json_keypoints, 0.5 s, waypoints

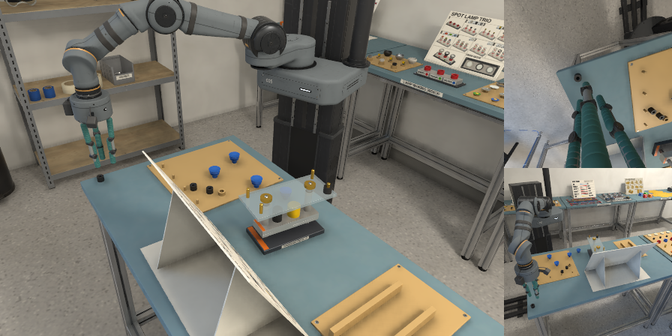R 617 -293 79, -1 1 -100, -99 -11 1, 35. Base. Camera 1168 622 678, -69 -48 -54, -58 81 2
{"arm": {"points": [617.9, -293.7, 199.0, 644.2, -289.9, 78.8, 589.6, -295.7, 79.2]}, "base": [0.0, 0.0, 0.000]}

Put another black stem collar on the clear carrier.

{"arm": {"points": [627.6, -324.3, 165.0, 655.1, -321.0, 45.1, 600.5, -326.9, 45.0]}}
